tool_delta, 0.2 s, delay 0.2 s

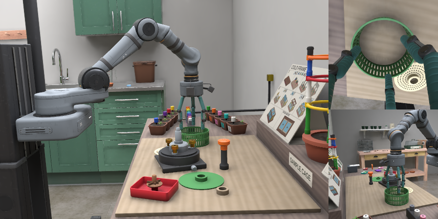R 111 347 1486, 0 100 0, 77 0 -64, 92. Base. Camera 439, -1 18 98, 100 4 0

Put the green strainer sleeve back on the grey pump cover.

R499502528500501502500 B500500500
